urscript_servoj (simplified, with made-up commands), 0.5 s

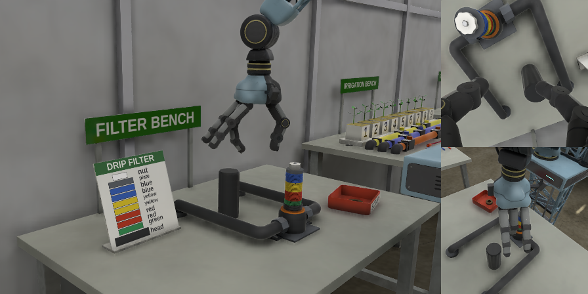R joints -32 20 -4 118 2 42 -36, 544 257 213, 0 0 -100, 46 89 0, 67, tips 0 -49 176, 30 123 158, 0 41 178, -30 125 156. Torso joints 510. Camera -202 1107 448, 70 -68 -21, -69 -72 1
servoj([-0.5522, 0.3462, -0.0753, 2.0680, 0.0363, 0.7292, -0.6364])
rq_move(143)
set_thumb([0.000, -0.049, 0.176])
set_index([0.030, 0.123, 0.158])
set_middle([0.000, 0.041, 0.178])
set_ring([-0.030, 0.125, 0.156])
set_torso([0.510])

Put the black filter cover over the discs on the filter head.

servoj([-0.3905, 0.4165, 0.0996, 1.9804, -0.0590, 0.7479, -1.4465])
rq_move(138)
set_index([0.030, 0.125, 0.157])
set_middle([0.000, 0.045, 0.178])
set_ring([-0.030, 0.125, 0.157])
